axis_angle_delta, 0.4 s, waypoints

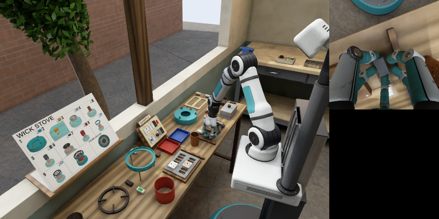R 374 -276 31, 3 15 -99, 100 8 5, 38, tips 0 -30 146, 21 -7 143, 13 18 143, -16 25 146, -23 -7 143. Base. Camera 134 960 1056, 35 -76 -54, -92 -39 -5

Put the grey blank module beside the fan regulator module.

position: 0.0 0.0 1.3; gripper: 2.2; thumb: 0.0 0.7 -0.2; index: -0.2 0.1 0.0; middle: -0.1 -0.1 -0.1; ring: 0.3 -0.9 -0.2; little: 0.2 0.0 0.0
